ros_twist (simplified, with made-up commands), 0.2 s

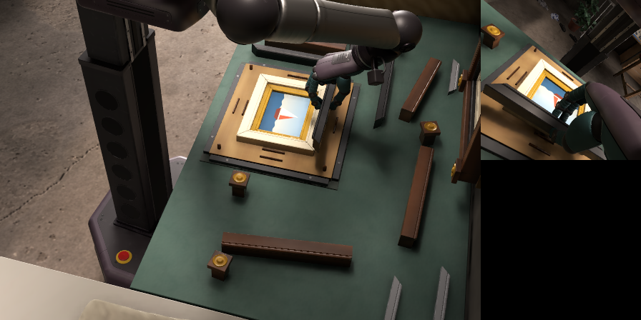R 429 -26 95, -3 0 -100, -99 -12 3, 15, tips 16 32 125, 24 62 125, 7 61 126, -10 43 56, -22 42 51. Base. Camera 630 -1013 1043, -25 61 -75, 93 38 0

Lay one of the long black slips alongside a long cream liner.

twist: {linear: {x: 0.022, y: 0.034, z: -0.036}, angular: {x: 0.00, y: 0.00, z: 0.00}}
gripper: {position: 0.000}
thumb: {thumb_x: 0.000, thumb_y: 0.000, thumb_z: 0.000}
index: {index_x: 0.000, index_y: 0.000, index_z: 0.000}
middle: {middle_x: 0.000, middle_y: 0.000, middle_z: 0.000}
ring: {ring_x: 0.000, ring_y: 0.000, ring_z: 0.000}
little: {little_x: 0.000, little_y: 0.000, little_z: 0.000}
cmd_vel: {linear: {x: 0.000, y: 0.000}, angular: {z: 0.00}}
